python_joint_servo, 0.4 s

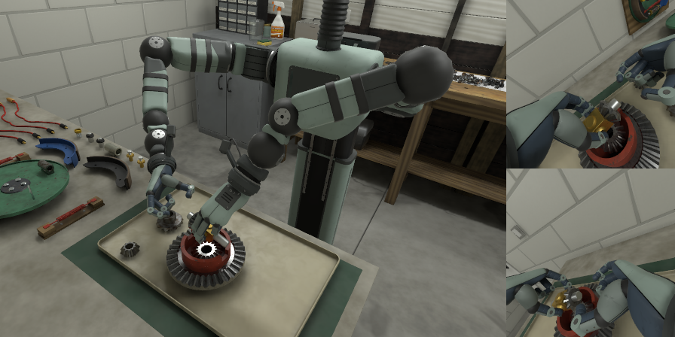R joints 104 47 44 103 -19 2 2, 564 -75 133, 2 97 -25, 98 -7 -19, 32, tips 13 9 91, 13 70 92, 5 36 60, -8 34 53. L joints 117 15 57 98 40 13 -2, 565 -2 114, 0 -30 -95, -100 1 0, 31, tips 13 -17 104, 19 -60 105, 5 -60 105, -8 -36 47. Torso joints 729. Base. Camera 916 317 572, -71 -44 -55, -55 83 5
right.servo_j([1.809, 0.819, 0.764, 1.797, -0.329, 0.031, 0.041])
right.gripper.move(0.032)
right.move_thumb(0.013, 0.009, 0.091)
right.move_index(0.013, 0.070, 0.092)
right.move_middle(0.005, 0.036, 0.060)
right.move_ring(-0.008, 0.034, 0.053)
left.servo_j([2.045, 0.268, 0.986, 1.708, 0.703, 0.223, -0.039])
left.gripper.move(0.031)
left.move_thumb(0.013, -0.017, 0.104)
left.move_index(0.019, -0.060, 0.105)
left.move_middle(0.005, -0.060, 0.105)
left.move_ring(-0.008, -0.036, 0.047)
torso.move(0.729)
base.move(0.000, 0.000, 0.000)

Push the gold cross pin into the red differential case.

right.servo_j([1.851, 0.764, 0.699, 1.627, -0.329, -0.202, -0.140])
right.move_middle(0.005, 0.037, 0.062)
right.move_ring(-0.008, 0.034, 0.056)
left.servo_j([2.008, 0.194, 0.956, 1.660, 0.725, 0.253, -0.031])
left.gripper.move(0.016)
left.move_thumb(0.015, -0.038, 0.099)
left.move_index(0.018, -0.050, 0.103)
left.move_middle(0.005, -0.050, 0.102)
